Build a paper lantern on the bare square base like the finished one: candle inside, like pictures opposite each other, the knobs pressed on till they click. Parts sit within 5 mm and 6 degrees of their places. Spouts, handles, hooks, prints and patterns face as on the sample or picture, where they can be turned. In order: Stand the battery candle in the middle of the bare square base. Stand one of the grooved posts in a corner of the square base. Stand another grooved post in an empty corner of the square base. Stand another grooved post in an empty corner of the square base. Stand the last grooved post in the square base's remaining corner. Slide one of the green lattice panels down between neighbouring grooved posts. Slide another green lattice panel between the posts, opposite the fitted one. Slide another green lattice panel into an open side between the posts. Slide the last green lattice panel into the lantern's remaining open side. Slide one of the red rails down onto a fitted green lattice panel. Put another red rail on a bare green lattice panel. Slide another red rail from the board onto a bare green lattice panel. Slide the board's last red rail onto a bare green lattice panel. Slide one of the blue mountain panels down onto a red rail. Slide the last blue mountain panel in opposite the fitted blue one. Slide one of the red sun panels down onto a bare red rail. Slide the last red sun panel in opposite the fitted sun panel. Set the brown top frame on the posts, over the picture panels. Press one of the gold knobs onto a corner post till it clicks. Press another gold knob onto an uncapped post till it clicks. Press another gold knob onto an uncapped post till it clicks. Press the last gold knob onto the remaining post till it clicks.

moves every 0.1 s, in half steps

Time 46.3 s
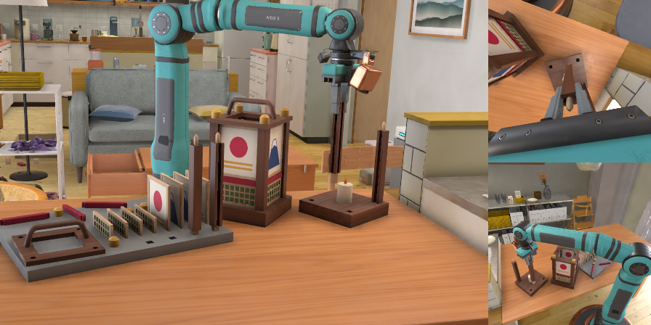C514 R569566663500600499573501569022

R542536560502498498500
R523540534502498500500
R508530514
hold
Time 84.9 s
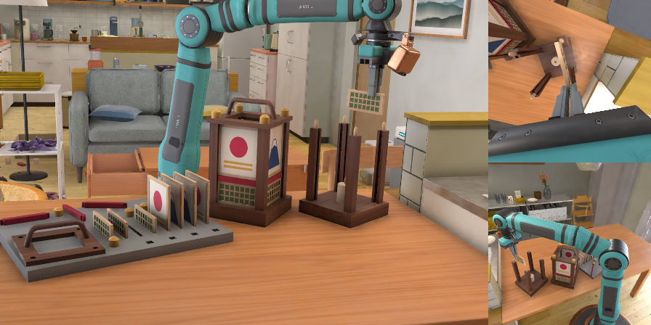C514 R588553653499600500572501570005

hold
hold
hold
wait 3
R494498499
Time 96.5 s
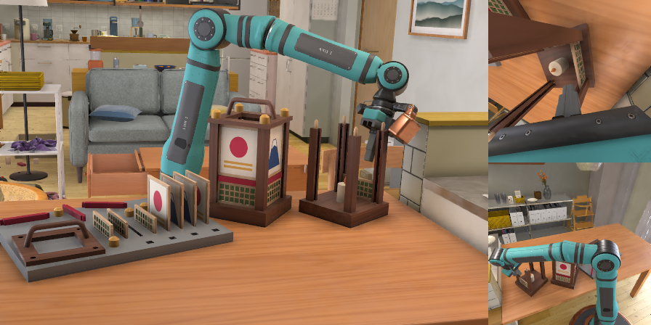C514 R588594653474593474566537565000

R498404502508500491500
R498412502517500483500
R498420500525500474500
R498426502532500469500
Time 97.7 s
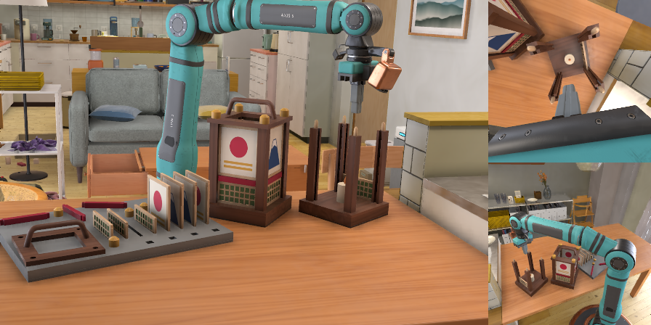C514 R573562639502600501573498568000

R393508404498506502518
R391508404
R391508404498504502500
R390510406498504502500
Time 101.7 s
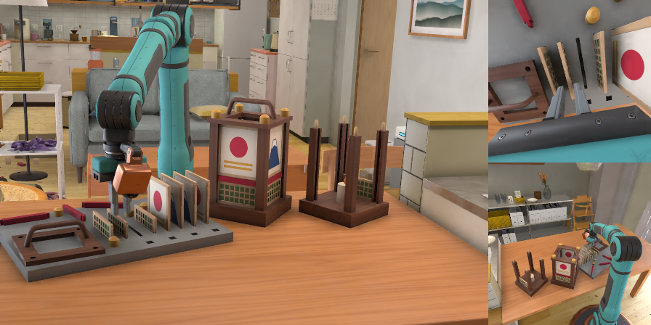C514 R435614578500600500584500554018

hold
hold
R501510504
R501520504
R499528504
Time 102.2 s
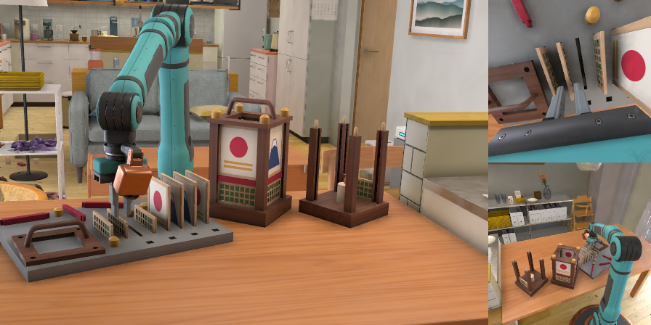C514 R435615578500600500584500554018

R500526502
hold
R502508502
hold
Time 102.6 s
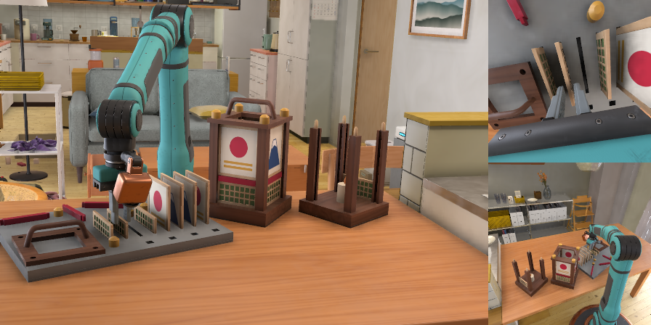C514 R435619578500600500584500554018

hold
hold
R500496502500502500495
hold
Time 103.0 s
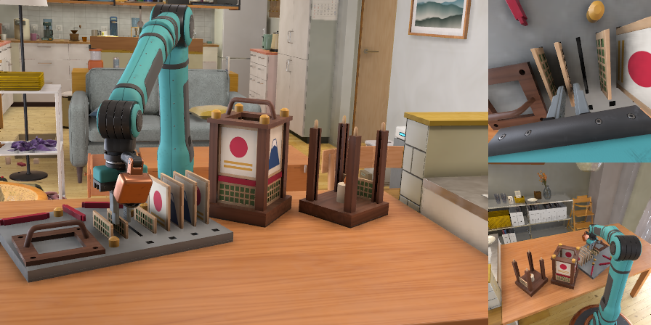C514 R435619578500600500584500554013

R500496502500500500496
hold
R502498502498500500497
hold
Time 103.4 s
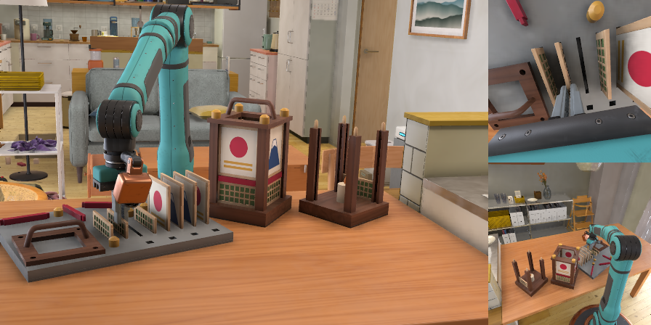C514 R435619578500600500584500554006

hold
R502498502500500500500
hold
hold
R500476502
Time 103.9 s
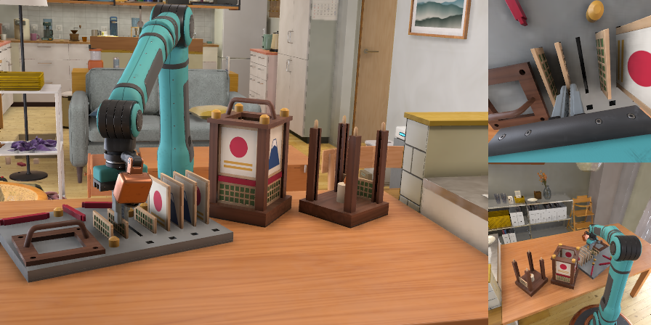C514 R435619578500600500584500554005

R502450502
R506414503
R513390504
R535378510500498500500
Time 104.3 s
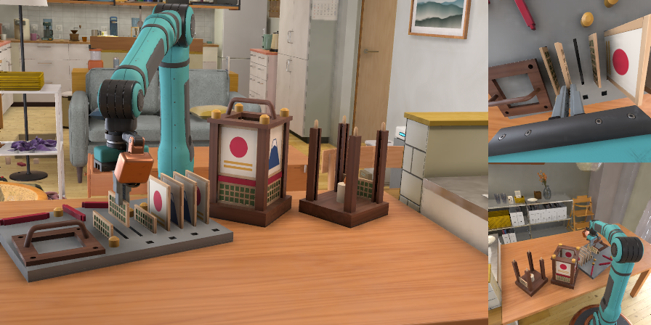C514 R436605578500600500584500554005

R556378516
R580390520500496500500
R594400522500496500500
R603406526500496500500
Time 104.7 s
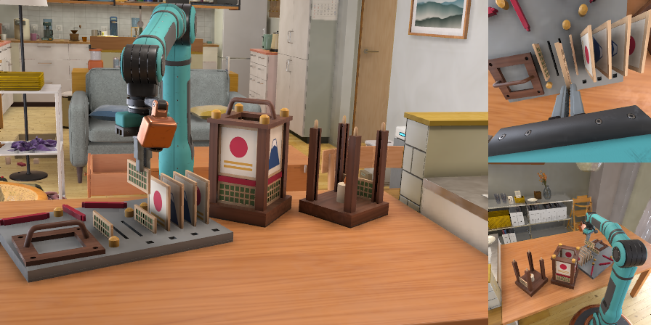C514 R449587581500600500583500556005

R607408526500496500500
R607408526500496498500
R607408526500496498500
R607412526500496498500
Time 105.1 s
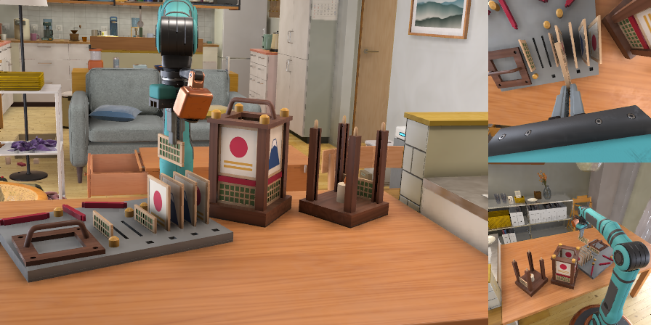C514 R467572585500600500582500557005

R609414529500496498500
R610416531500494500500
R612420533
R615426538500494500500
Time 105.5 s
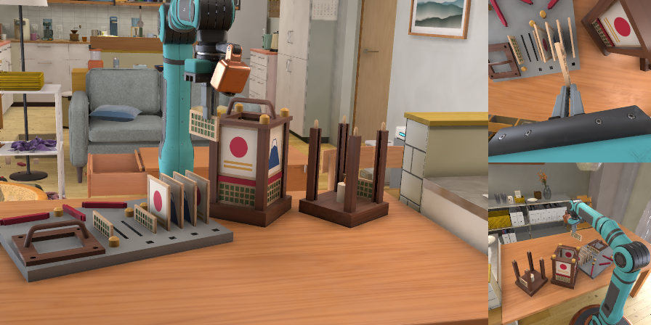C514 R485558590499600500580501560005

R617432540
R618438545500494498500
R619444549
R621454553500494498500
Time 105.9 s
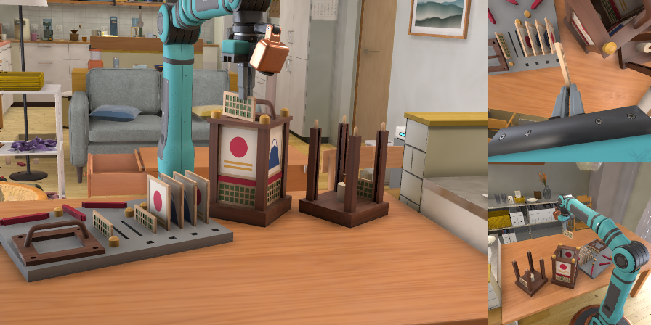C514 R505548597500600500578501562005

R622462557
R623474562500494498500
R623482566500494498500
R622492572502494498500
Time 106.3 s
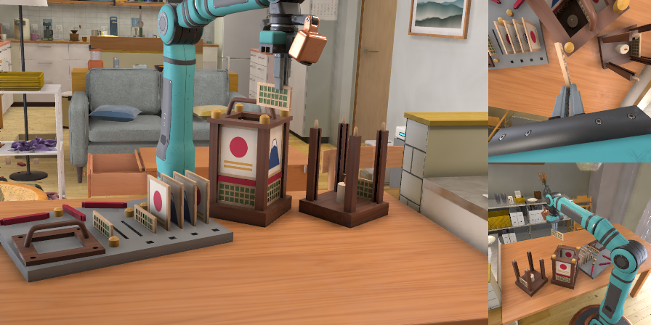C514 R526544607500600499576501565005

R619502573502494500500
R617508575500494500500
R617512575500494498500
R617512577500494498500
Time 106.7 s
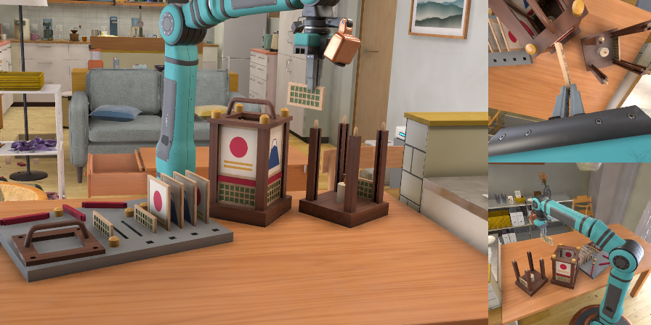C514 R546545619499600499574501567005

R615514574
R604524569500496498500
R586536557500496498500
R556544538
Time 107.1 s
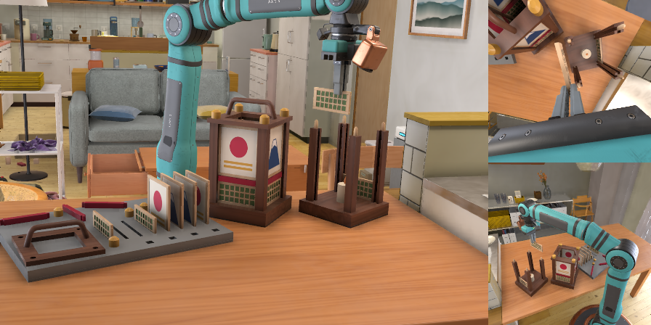C514 R563550630500600499572501569005

R531546522
R510532510
R501516504
hold
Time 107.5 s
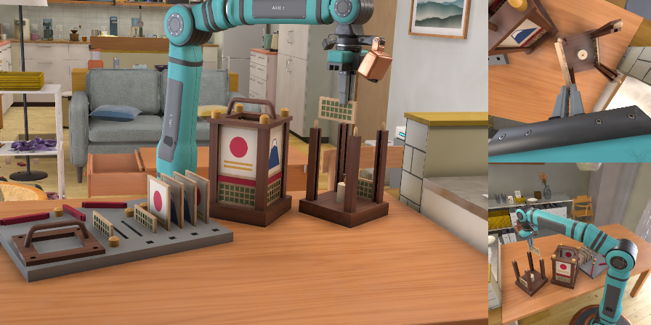C514 R566555632500600500572500570005

hold
R498498500
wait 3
R494498499
hold
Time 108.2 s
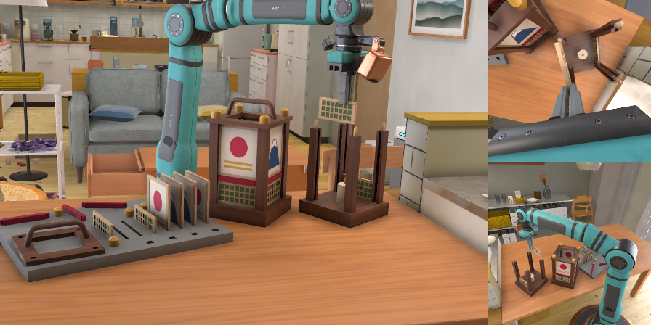C514 R566555631500600500572500570005

hold
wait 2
R498500502
R497504504502498498500
R497508504
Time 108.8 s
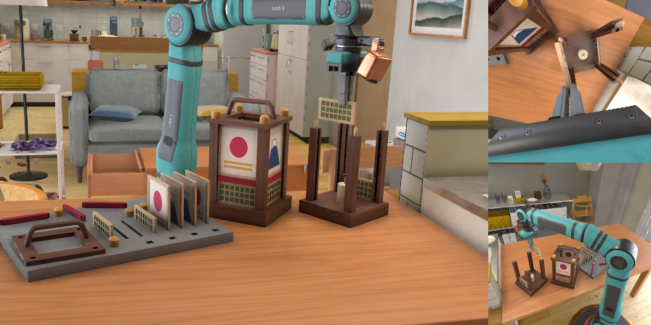C514 R565556631500600500572500570005

R497510504
R498510502
R498510502
R498512502
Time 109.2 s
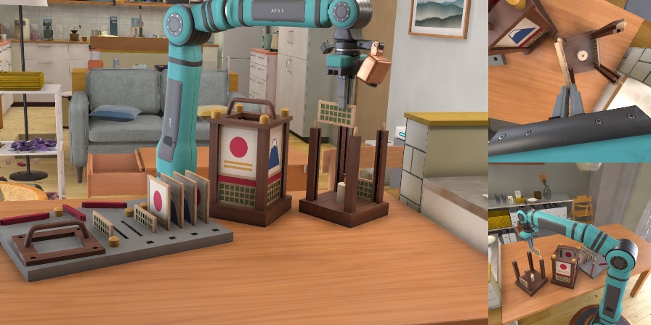C514 R565558631501600501571499570005

R498512502
R498512502
R498512502
R498512502
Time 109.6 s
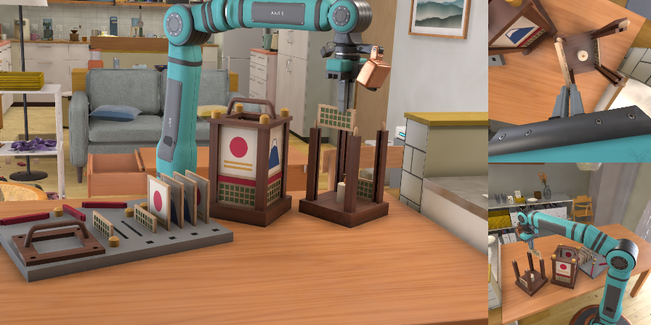C514 R565560632501600501571499570005

R498512500
R498512500
R498512500
R498508502
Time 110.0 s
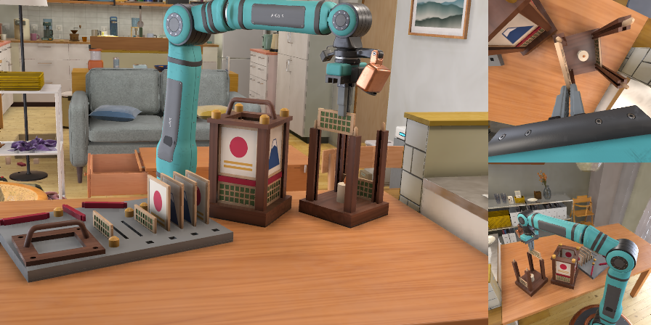C514 R566563631501600501571499570005

R498504502
hold
hold
hold
R498520502498500502509
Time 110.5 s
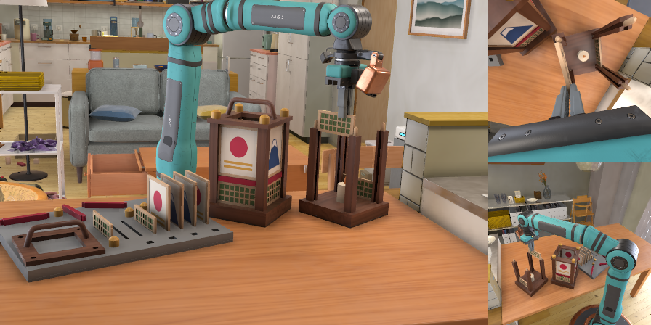C514 R566563631501600501571499570005

R498542502495502503500
R498560500488502510500
R496564499481500519500
R496566499473500528500
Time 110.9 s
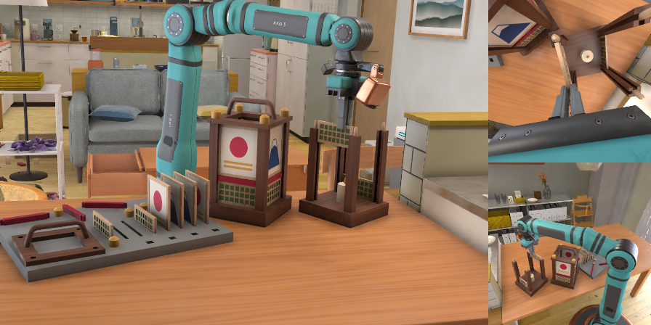C514 R565572631496600495572506569006

R496566499468500531500
R496562499468500531500
R498560500471500527509
R498562500480500521500
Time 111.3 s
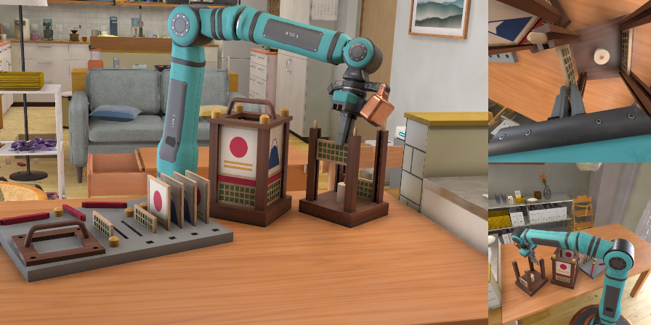C514 R565583631478595478568531566008

R498568500488500512500
R496572499
R496570501
R496572501
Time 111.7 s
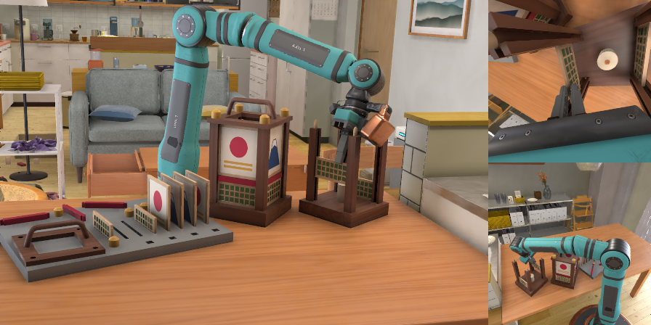C514 R565595631473593474567538564008

R498570502
R498566500
R498558500
R498542500
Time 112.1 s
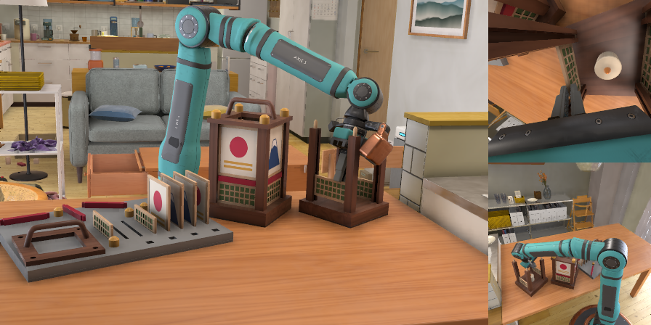C514 R565607631473593474567538564007

R498530502
R498516502
hold
hold
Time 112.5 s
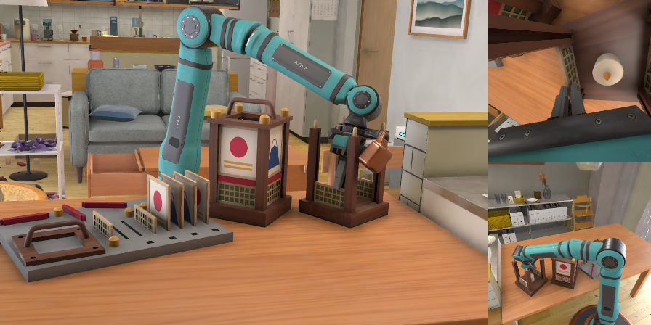C514 R565611631473593473567538564008

hold
R498498500
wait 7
R498498502500500500511
hold
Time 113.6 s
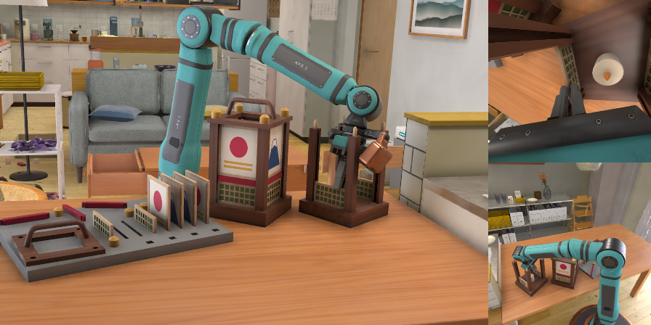C514 R565611631473593474567538565017

hold
hold
R498474500
R496450499
R496422499
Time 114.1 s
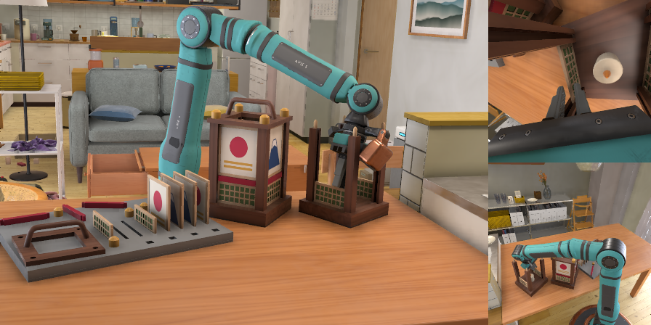C514 R565608631473593474566538565018

R496406501
R498398502
R498398502502500498500
R498404502508500491500
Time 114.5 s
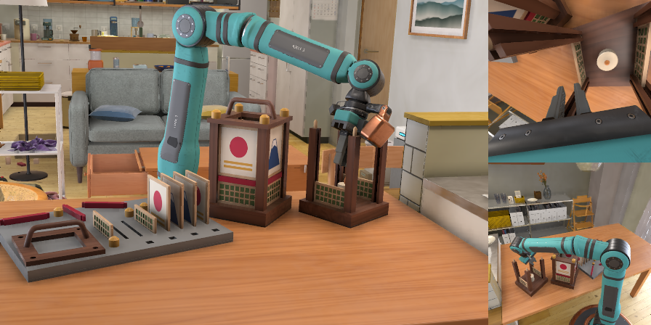C514 R565592631473593474567537565018

R498412502517500483500
R498418502525500474500
R498422502532500469500
R500420502532500465500
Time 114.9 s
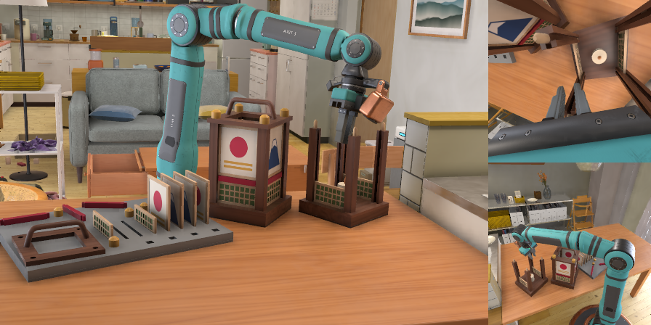C514 R565578631485598486570521568018

R496416499532500467500
R476414488522500477500
R448420471512502488500
R419448450
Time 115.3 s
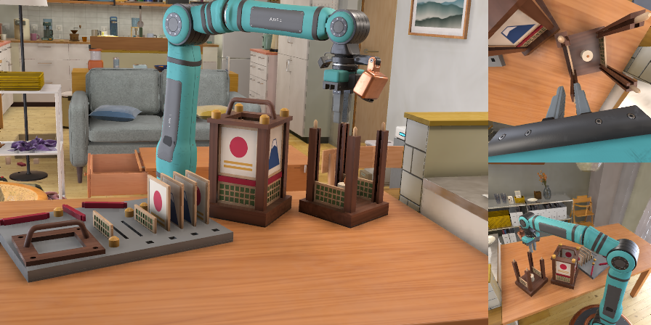C514 R562565629500600500572500570018

R395478435500504498500
R383502427500506500500
R377510424
R377514424500506502500
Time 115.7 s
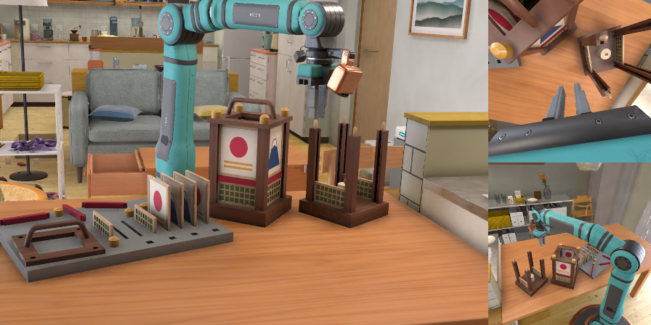C514 R545563618501600501574499567018

R377514424500506502500
R375516426498506502500
R374520428498506502500
R374524432498506502500
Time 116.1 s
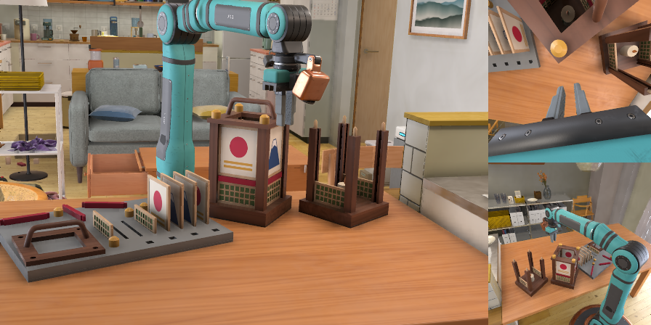C514 R524566606501600501576499565018

R373528436
R372532440500506502500
R372536444
R371540445498506502500
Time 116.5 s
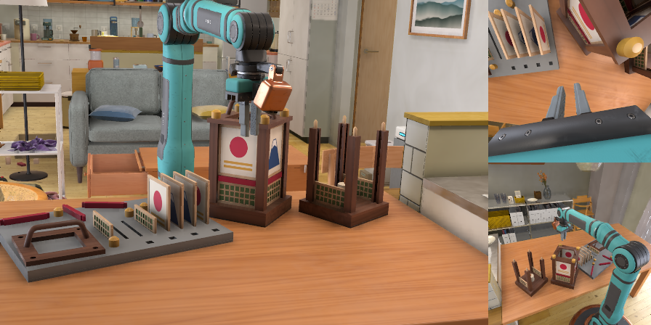C514 R503571595501600501578498563018

R371544449
R370548453497506504500
R371552458
R371556462500506502500
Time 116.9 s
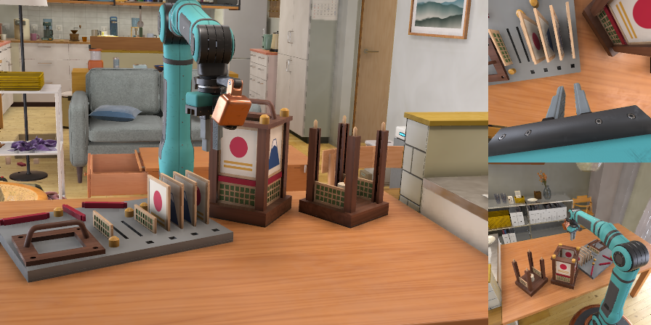C514 R482579587501600500580499560018

R372560464
R372562468500504502500
R374562468500504502500
R373562470500506502500
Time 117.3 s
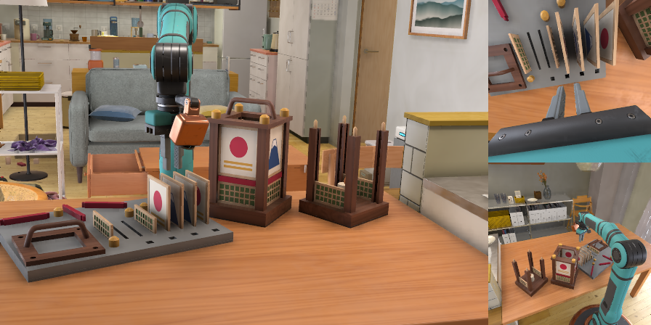C514 R460589581501600500581499558018

R373564470
R373564472500506502500
R377564473
R393568476498504502500
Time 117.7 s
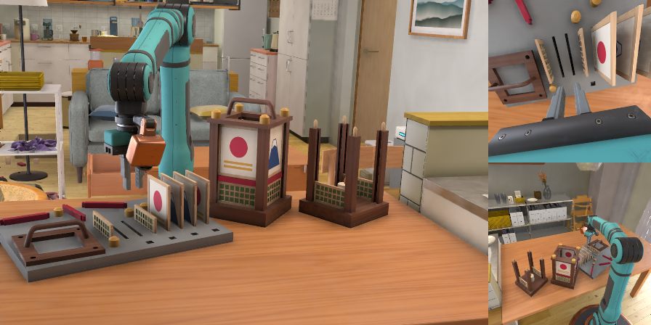C514 R439599576501600500583499555018

R414570481
R443566488
R468558495500502502500
R488538500
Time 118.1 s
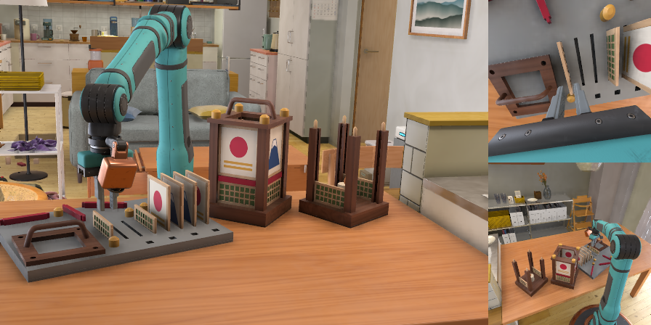C514 R428611573501600500584499554018

hold
R500504502500500502500
hold
hold
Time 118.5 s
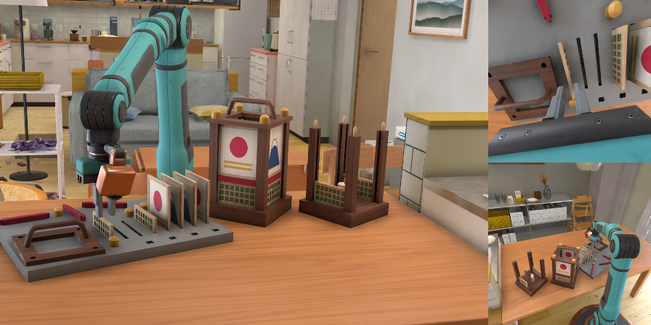C514 R427614573500600500584500554018

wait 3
R504496503
hold
hold
R502498502
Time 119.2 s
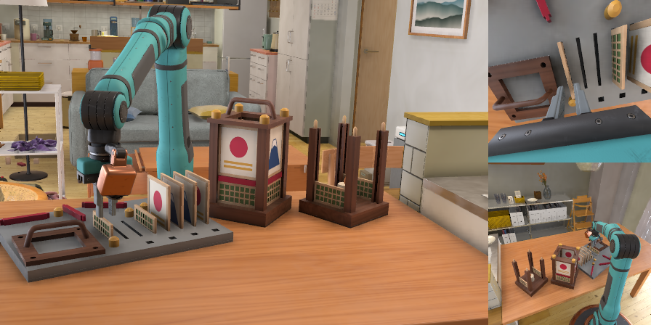C514 R427613573500600500584500554018

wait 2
R501510504
R501520504500500502500
R501528504
R501526504
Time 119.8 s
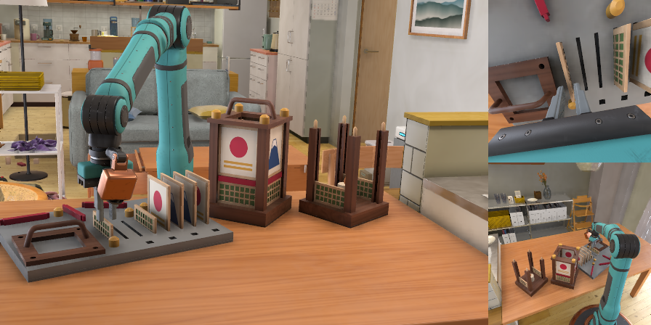C514 R428616573500600500584500554018

R502518502
hold
R500500502
hold
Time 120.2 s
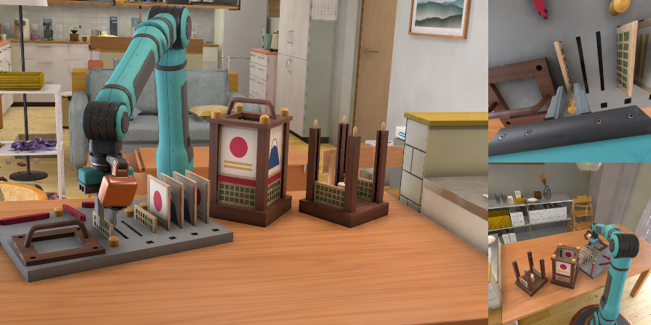C514 R428619573499600500584501554018

hold
hold
R502498502500500500495
hold
R502498502500500500496
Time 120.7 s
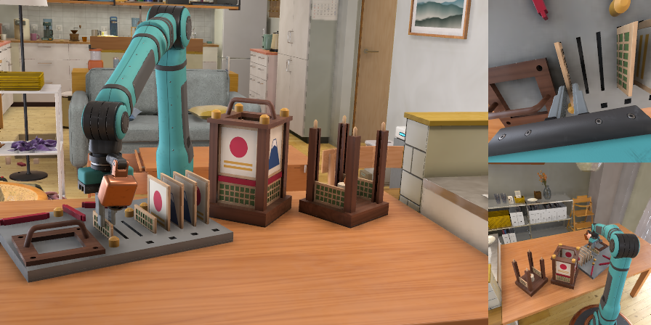C514 R428619573499600500584500554013

hold
R500496502500500500497
hold
hold
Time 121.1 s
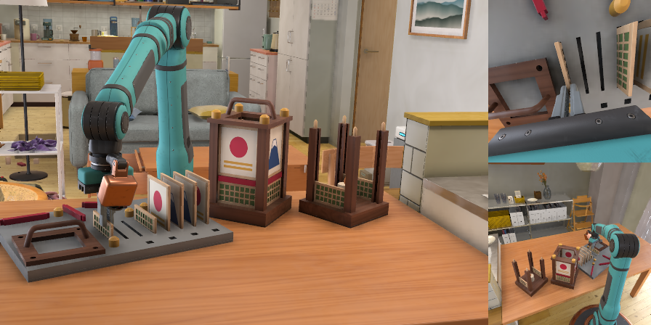C514 R427619573499600500584500554006

hold
R502474502
R502448502
R510412504498502500500
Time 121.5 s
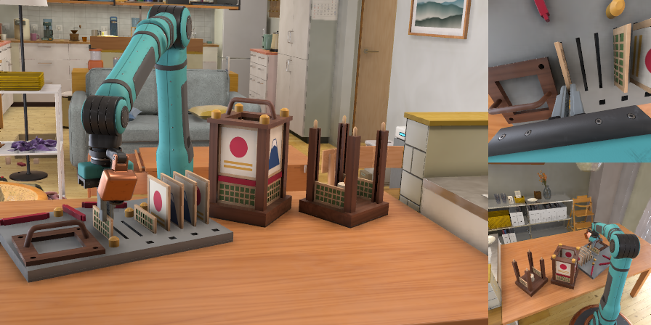C514 R428614573499600500584500554006

R520390503498504500500
R548384506500510500500
R574392507500518500500
R602410509500524500500
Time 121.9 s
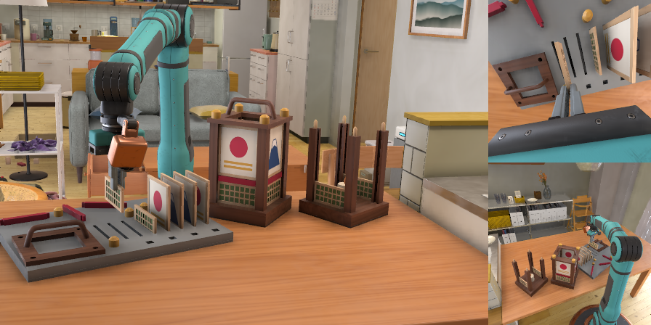C514 R436596574499600500588501548006

R618424510500528500500
R626432511500528498500
R628434512500528498500
R628436512500530498500
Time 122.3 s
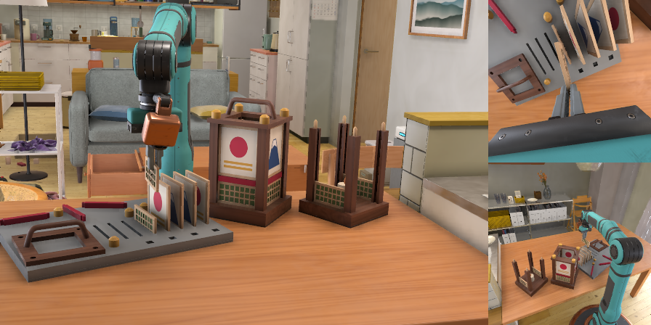C514 R456585575499600500594501533006

R628438512500530498500
R629438514500530498500
R629438516500530498500
R630440520500530498500
